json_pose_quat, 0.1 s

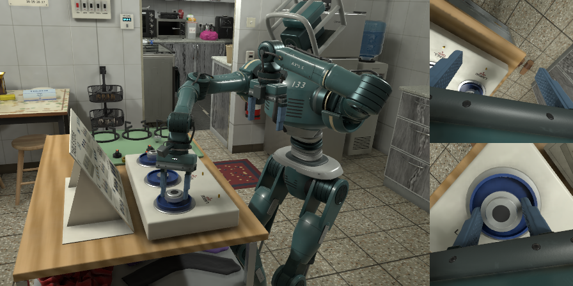R 610 46 98, 20 19 -96, 66 -75 -1, 57. L 332 118 297, 0 0 -100, 0 100 0, 110. Base. Camera 1144 882 632, -59 -73 -35, -79 62 4
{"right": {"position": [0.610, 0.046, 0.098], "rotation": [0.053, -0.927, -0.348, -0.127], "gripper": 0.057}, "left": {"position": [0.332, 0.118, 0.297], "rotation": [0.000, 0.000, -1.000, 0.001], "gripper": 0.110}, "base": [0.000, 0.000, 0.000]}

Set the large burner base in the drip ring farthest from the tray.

{"right": {"gripper": 0.070}}
